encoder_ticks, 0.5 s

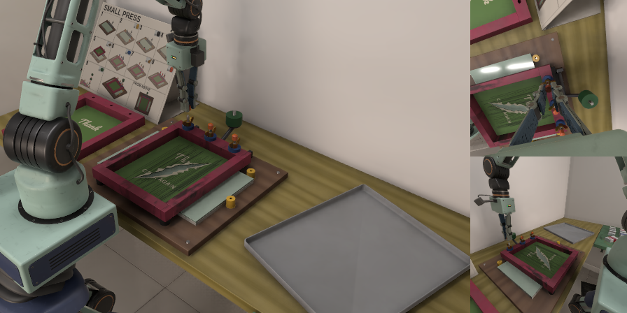R joints -17 28 -9 97 5 55 -83, 526 90 950, 1 0 -100, 100 -2 1, 14. Torso joints 324. Base. Camera -386 -770 1621, 66 50 -56, 62 -79 3
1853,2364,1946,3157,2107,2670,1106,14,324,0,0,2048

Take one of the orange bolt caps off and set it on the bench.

1899,2498,1956,2937,2114,2759,1082,8,324,0,0,2048
